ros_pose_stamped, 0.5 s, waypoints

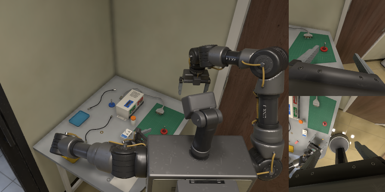R 454 -46 402, 0 0 -100, 0 -100 0, 110. L 418 113 108, 61 -76 -23, -77 -63 5, 110. Base. Camera -477 209 1200, 75 -2 -66, -1 -100 2
right_pose: {position: {x: 0.4543, y: -0.0464, z: 0.4024}, orientation: {x: 1.000, y: 0.000, z: 0.000, w: 0.000}}
right_gripper: {position: 0.1100}
left_pose: {position: {x: 0.4185, y: 0.1130, z: 0.1076}, orientation: {x: 0.716, y: -0.320, z: 0.552, w: 0.284}}
left_gripper: {position: 0.1100}
base: {forward: 0.0000, left: 0.0000, turn_left: 0.000}

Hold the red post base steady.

right_pose: {position: {x: 0.4542, y: -0.0464, z: 0.4023}, orientation: {x: 1.000, y: 0.000, z: 0.000, w: 0.000}}
left_pose: {position: {x: 0.4160, y: 0.1079, z: 0.1066}, orientation: {x: 0.706, y: -0.343, z: 0.558, w: 0.270}}
